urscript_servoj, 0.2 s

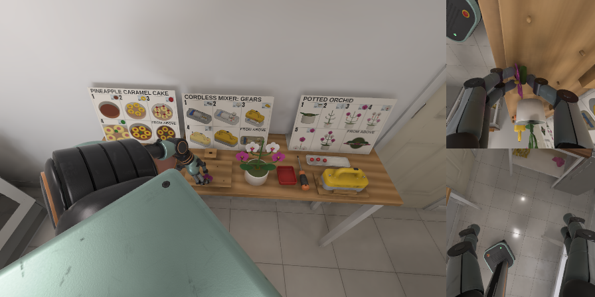R joints 43 92 120 -93 116 -42, 380 -495 640, 35 -30 -89, -45 -89 12, 126, tips 0 -75 146, 12 74 147, -12 74 147. L joints -23 51 80 82 -47 -159, 354 484 45, 32 -29 -90, 68 73 1, 15, tips 0 17 145, 12 -16 147, -12 -14 147. Torso joints 925. Base. Head 50 50. Camera 101 59 833, 41 49 -77, 77 -64 0
servoj([0.7568, 1.6111, 2.0996, -1.6260, 2.0216, -0.7383]) # right
rq_move(0) # right
set_thumb([0.000, -0.075, 0.146]) # right
set_index([0.012, 0.074, 0.147]) # right
set_middle([-0.012, 0.074, 0.147]) # right
servoj([-0.4032, 0.8853, 1.3926, 1.4291, -0.8243, -2.7677]) # left
rq_move(225) # left
set_thumb([0.000, 0.017, 0.145]) # left
set_index([0.012, -0.016, 0.147]) # left
set_middle([-0.012, -0.014, 0.147]) # left
set_torso([0.925])
set_base([0.000, 0.000, 0.0000])
set_head([0.8772, 0.8716])

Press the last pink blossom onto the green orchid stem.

servoj([0.7578, 1.6095, 2.0998, -1.6269, 2.0233, -0.7382]) # right
servoj([-0.4365, 0.9303, 1.4374, 1.4525, -0.8080, -2.7315]) # left
rq_move(255) # left
set_thumb([0.000, -0.015, 0.126]) # left
set_index([0.012, 0.009, 0.134]) # left
set_middle([-0.012, 0.013, 0.133]) # left
set_base([0.000, 0.000, -0.0002])
set_head([0.8746, 0.8714])
